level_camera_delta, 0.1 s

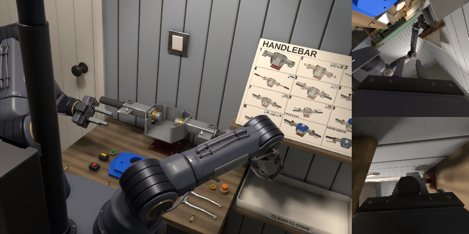R 265 711 1102, -58 0 81, 0 100 0, 32. L -195 640 1054, 91 0 -41, 32 -62 72, 30. Base. Camera 850, 4 50 86, 100 -9 0

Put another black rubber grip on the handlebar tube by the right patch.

R485500508500500500498 L498500501500500500500
